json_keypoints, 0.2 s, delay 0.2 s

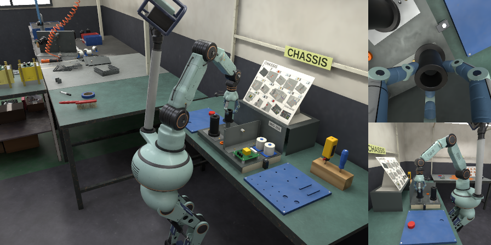R 434 167 146, -1 3 -100, 86 51 1, 39, tips 0 -27 144, 26 15 146, -23 14 145. Base. Camera -616 -1291 961, 40 80 -45, 90 -44 0
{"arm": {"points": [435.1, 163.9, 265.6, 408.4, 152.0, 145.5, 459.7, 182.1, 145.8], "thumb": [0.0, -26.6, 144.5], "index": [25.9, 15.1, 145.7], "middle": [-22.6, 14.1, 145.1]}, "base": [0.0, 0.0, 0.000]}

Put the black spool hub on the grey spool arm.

{"arm": {"points": [434.8, 164.1, 224.5, 414.6, 155.9, 104.4, 453.3, 178.5, 104.7], "thumb": [0.0, 10.1, 120.7], "index": [-21.5, -12.7, 102.2], "middle": [23.1, -10.2, 105.1]}, "base": [0.0, -0.1, 0.000]}
